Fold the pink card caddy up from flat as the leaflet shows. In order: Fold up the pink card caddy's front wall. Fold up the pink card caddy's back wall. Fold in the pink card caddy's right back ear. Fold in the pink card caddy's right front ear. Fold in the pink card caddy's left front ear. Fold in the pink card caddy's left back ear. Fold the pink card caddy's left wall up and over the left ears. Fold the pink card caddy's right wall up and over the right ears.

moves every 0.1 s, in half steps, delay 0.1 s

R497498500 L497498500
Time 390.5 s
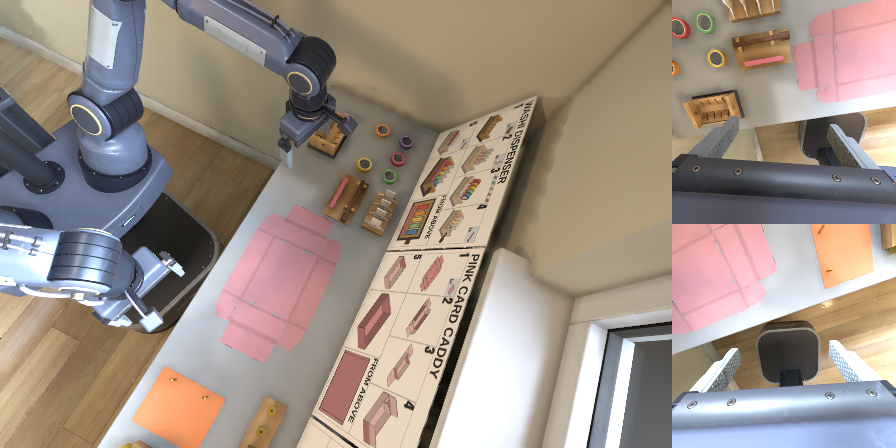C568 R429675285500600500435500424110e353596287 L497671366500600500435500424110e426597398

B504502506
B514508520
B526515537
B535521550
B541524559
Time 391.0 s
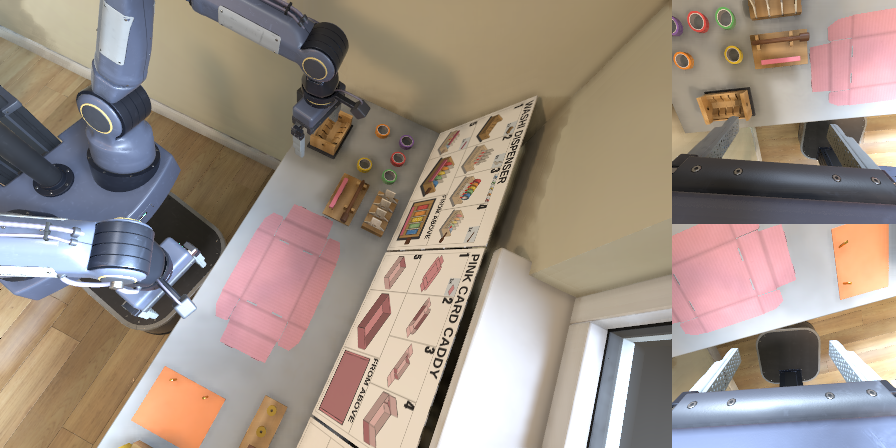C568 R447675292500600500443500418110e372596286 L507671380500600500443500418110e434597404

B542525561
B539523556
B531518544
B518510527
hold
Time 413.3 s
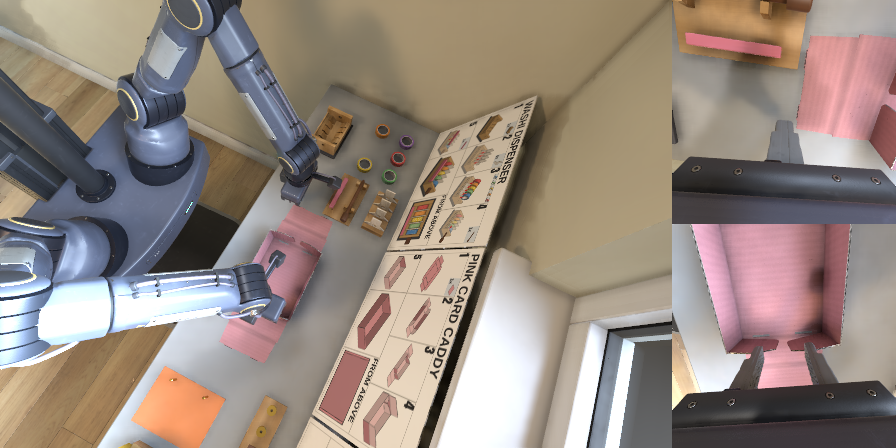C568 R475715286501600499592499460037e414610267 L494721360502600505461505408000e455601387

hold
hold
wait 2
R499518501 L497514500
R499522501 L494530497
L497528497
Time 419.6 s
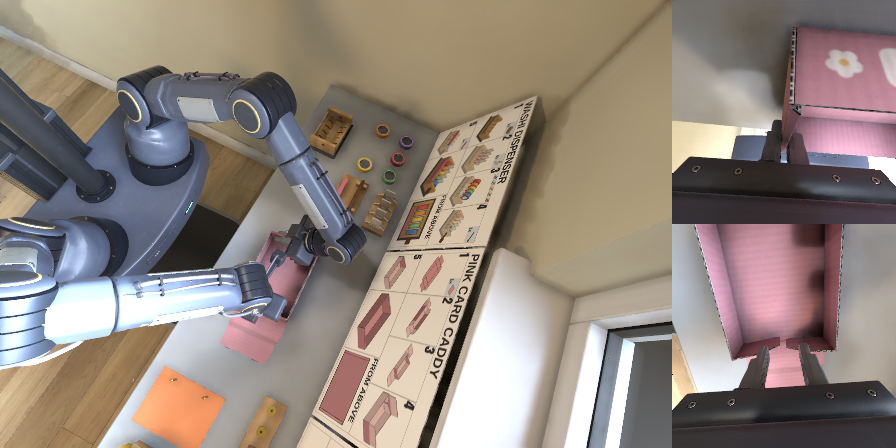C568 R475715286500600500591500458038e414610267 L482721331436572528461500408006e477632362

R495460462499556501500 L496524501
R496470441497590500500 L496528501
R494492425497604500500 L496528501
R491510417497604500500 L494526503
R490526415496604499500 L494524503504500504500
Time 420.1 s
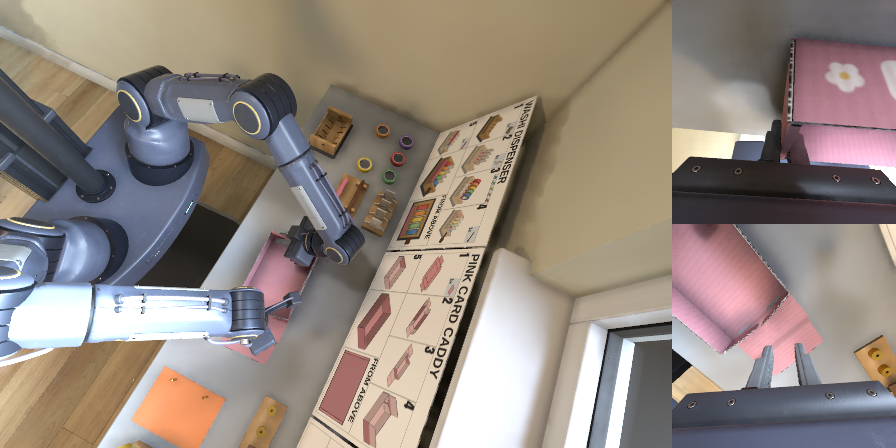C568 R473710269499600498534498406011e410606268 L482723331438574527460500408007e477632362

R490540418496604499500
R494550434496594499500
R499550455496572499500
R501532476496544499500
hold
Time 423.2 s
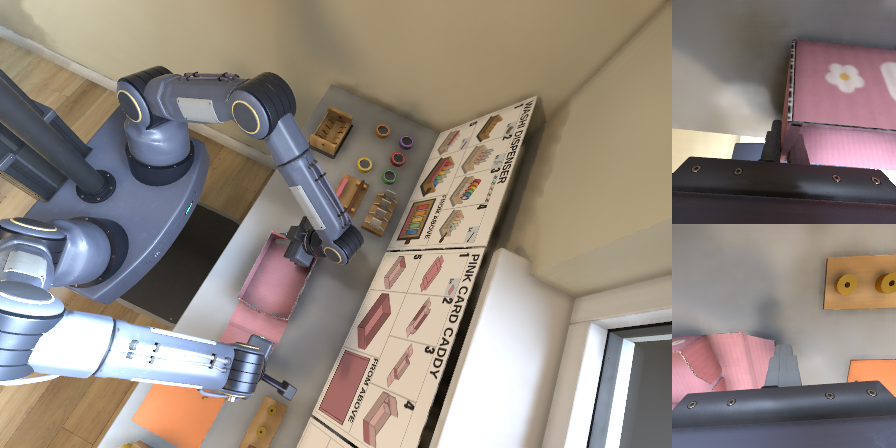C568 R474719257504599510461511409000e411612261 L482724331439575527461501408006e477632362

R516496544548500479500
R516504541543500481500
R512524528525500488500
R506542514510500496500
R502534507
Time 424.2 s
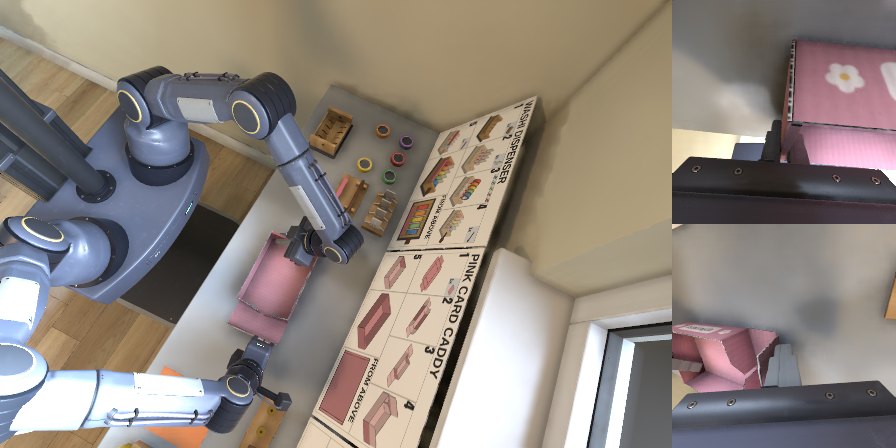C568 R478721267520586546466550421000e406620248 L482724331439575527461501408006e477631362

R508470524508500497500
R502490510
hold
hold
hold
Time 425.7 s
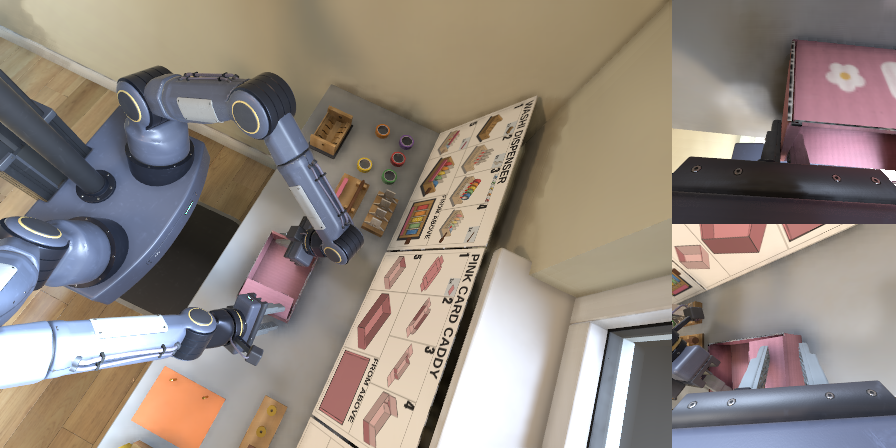C568 R485713283561578515465543417036e402606262 L482724331439575527461501408006e477632362

R504498510452514481500e552472605
R503502506452512481484e552494581
R503512503452510484500
R503520500457506490471
R500524494466502501500
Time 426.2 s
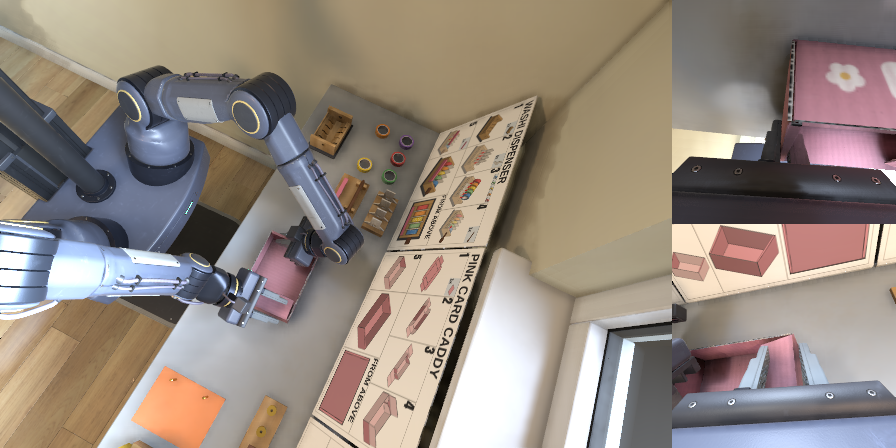C568 R486715284573565476461510409025e417604285 L482724331439575527461501408006e477632362

R497528494479500507500
R499534499
R497540497500498503500
R499534499 L492510503
hold
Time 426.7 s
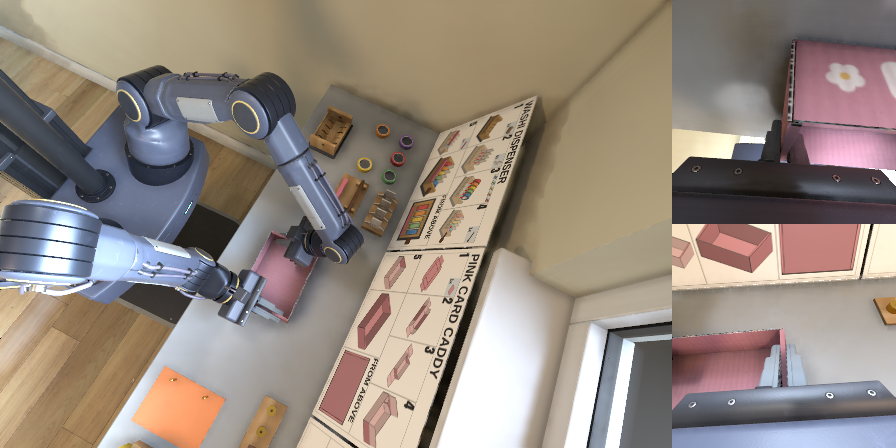C568 R485720282572563469461500408006e423608288 L482724331439575527461501408006e477632362

R500512500
hold
hold
R500516500
R500524500
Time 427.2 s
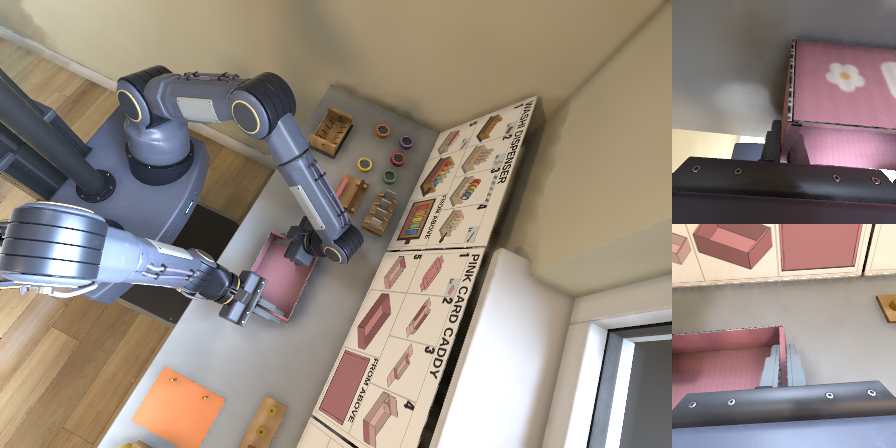C568 R485721282572563469461500408006e424609288 L482724331439575527461501408006e477632362

R500528500
R500526500
R500526500
R500526500
R500522500
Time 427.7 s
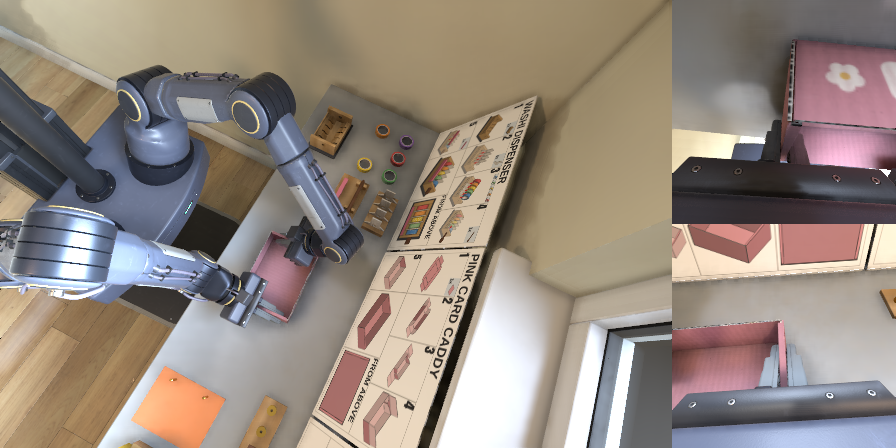C568 R485723282571564470461500408007e426611288 L482724331439575527461501408006e477632361

hold
hold
R500508500 L493504504502502510500
R500498500500500497517 L493498504500502511518
R500496500500500497500 L493496504
hold
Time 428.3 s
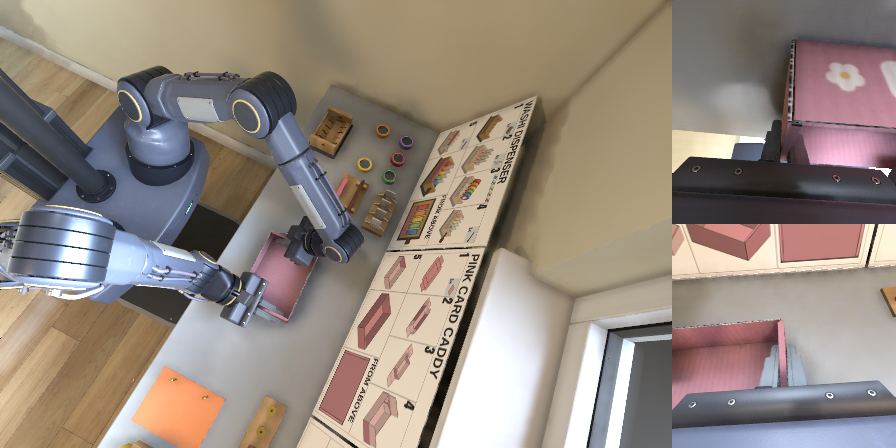C568 R485723282570565470461500408006e424610288 L482723331439575526461500408006e477632362

hold
hold
hold
R499496501500500500516 L496500501500500503516
R493476502502500507500 L501480499499500496500
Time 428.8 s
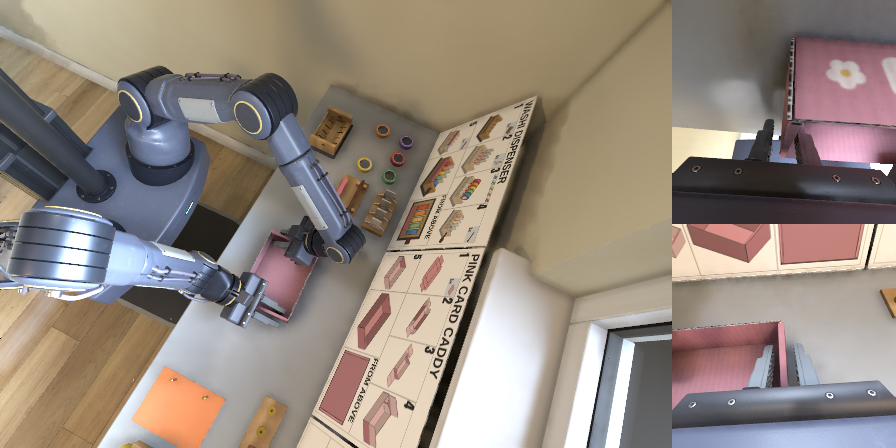C568 R485723282570565470461500408030e425610288 L482723331437573527460500408031e477632362

R486454503504500513540 L508456497494500486540
R482446507506500514540 L510448498488500478540
R482450507507500515540 L508450500487500471540
R482454505506500517540e441462538 L507452498487500468540
R482458502505502515527 L507454498487500468527
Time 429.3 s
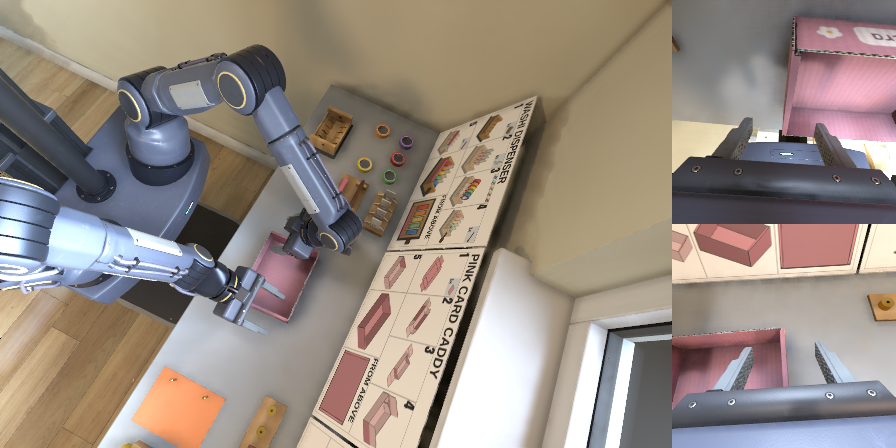C568 R481711283562574474461500408090e407597295 L484711331452586520460500408091e468616369

R482468502505502515500 L506462503490500476500
R490470502504500507500 L504470507493500485500
R501472501504498501500e475490474 L504474507496500487500
R491470495503500506500e462488389 L501472504494500486500
R480460489503502511500e447492385 L500464506493500482500
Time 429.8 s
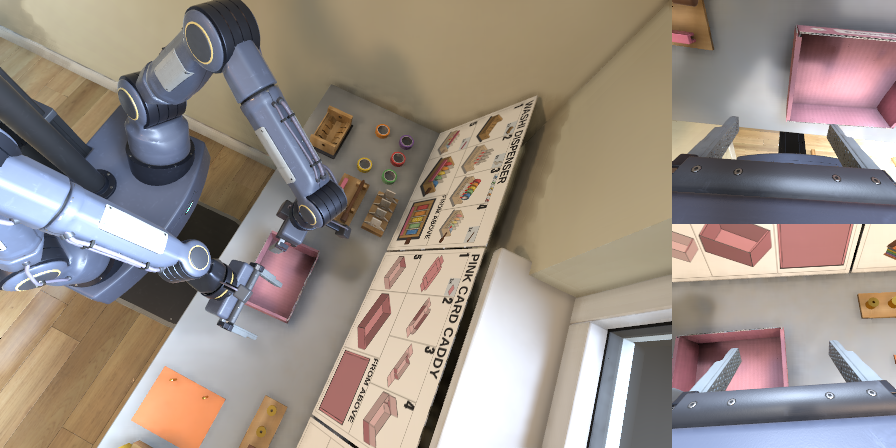C568 R479702283555580477461501408109e397592296 L486702332470594513460500408110e460606377

R476450493505500515500e443496418 L502454513490500476500
R477452495506498517500 L503452517490500476500
R479460491507500515500 L506456517491500478500
R481462488507500515500 L509460517491500478500
R481460488507500515500 L506458517490500479500
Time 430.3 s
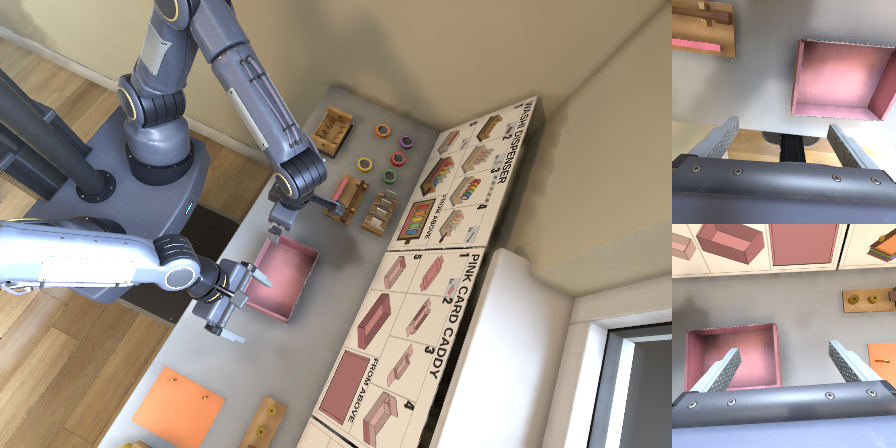C568 R473690280544588481460500408109e384592281 L487690335490599504460500408110e448596389

R481460488506500517500 L505460518493500485500
R484466490506500514500 L505466515497500492500
R491480495503498508500 L503480511
hold
hold
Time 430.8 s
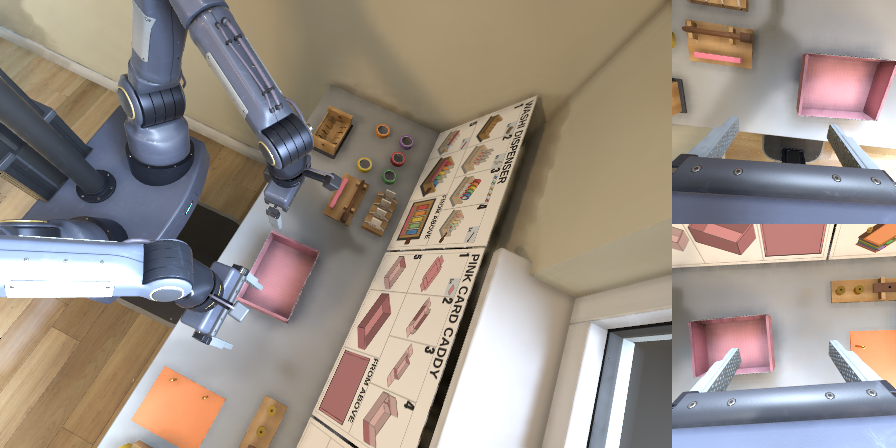C568 R469682278534593486461500408109e380592278 L489682339500600500460500408110e443594395

hold
hold
hold
hold
hold
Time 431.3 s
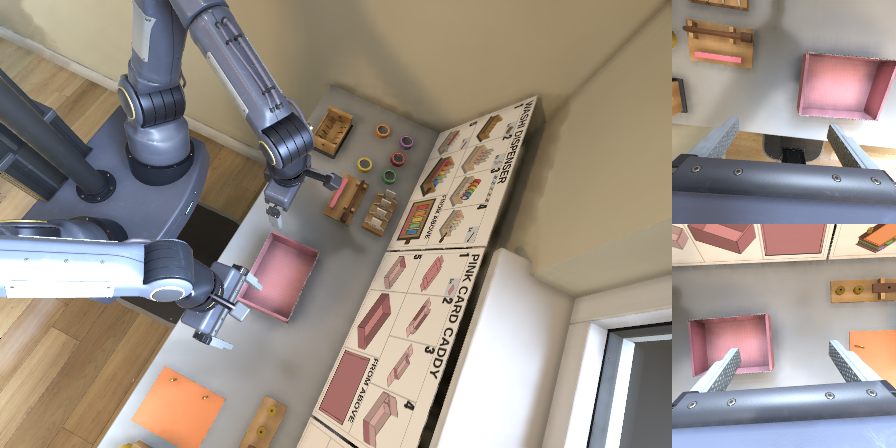C568 R470682278533593486461500408109e381592278 L489682339500600500460500408110e443594395

hold
hold
hold
hold
hold
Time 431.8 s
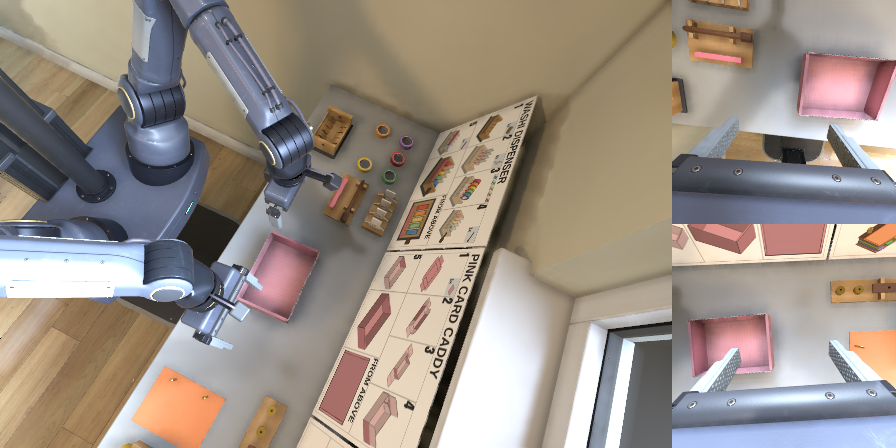C568 R470682278533593486461500408109e381592278 L489682339500600500460500408110e443594395

done
